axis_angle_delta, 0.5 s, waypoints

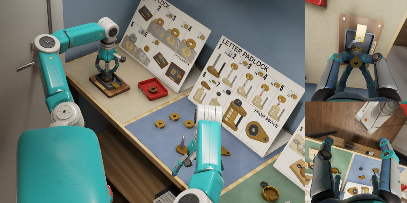R 418 -21 1091, 0 0 -100, 0 100 0, 126, tips 0 -73 123, 72 0 123, 0 72 123, -72 0 123. L 254 727 914, 0 1 -100, -14 -99 -1, 20, tips 0 17 121, 17 0 121, 0 -16 122, -17 0 121. Base. Camera -7 -976 2215, 20 74 -65, 98 -21 7

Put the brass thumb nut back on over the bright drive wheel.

right position: 0.0 0.0 0.0
left position: 0.0 0.0 0.1; rotation: 0.00 0.00 1.00 6.9; gripper: 2.9; thumb: 0.0 0.6 0.0; index: 0.5 0.0 0.0; middle: 0.0 -0.5 0.0; ring: -0.5 0.0 0.0
base: 0.0 0.0 0.0
